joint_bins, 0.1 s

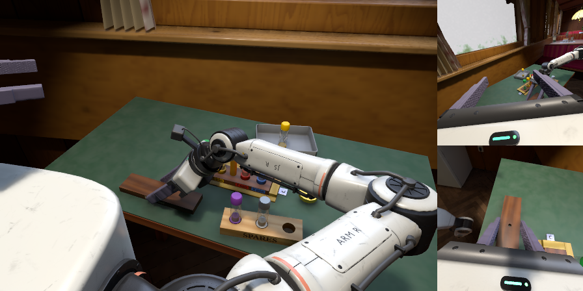R joints 80 48 -92 109 -81 43 -27, 459 -29 19, 12 68 -73, 98 -18 0, 56. L joints 22 38 23 139 -92 75 0, 423 177 313, 65 -75 -13, -75 -66 2, 128. Torso joints 260. Base. Camera -40 -273 563, 78 15 -60, 19 -98 0

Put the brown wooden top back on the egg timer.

131 130 131 128 132 132 126 94 128 128 128 128 128 128 128 255 128 128 128 128
